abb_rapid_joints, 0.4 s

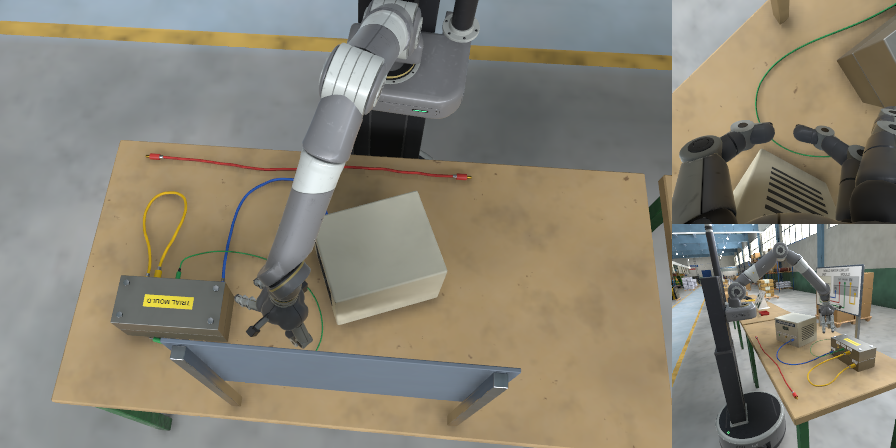R joints 4 49 -10 91 0 36 98, 695 -138 985, 16 -8 -98, -57 -82 -3, 22, tips 0 -24 157, 30 122 159, 0 22 160, -30 125 157. Torso joints 918. Base. Camera 1023 94 2408, -39 -10 -91, -19 98 -3
MoveAbsJ [3.9,49.2,-10.1,90.7,0.3,36.1,97.7], vmax, fine, tool0;
g_MoveTo 22.3;
Set_thumb [0.0,-23.8,157.4];
Set_index [30.3,122.4,159.1];
Set_middle [0.0,21.9,159.9];
Set_ring [-30.3,124.7,156.9];
Set_torso [918.3];
Set_base [0.0,0.0,0.0];

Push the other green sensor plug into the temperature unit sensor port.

MoveAbsJ [-1.9,60.5,-12.7,77.9,1.4,45.5,106.4], vmax, fine, tool0;
g_MoveTo 22.7;
Set_thumb [0.0,-23.7,157.5];
Set_index [30.3,125.6,155.9];
Set_middle [0.0,22.0,159.8];
Set_ring [-30.3,124.2,157.5];
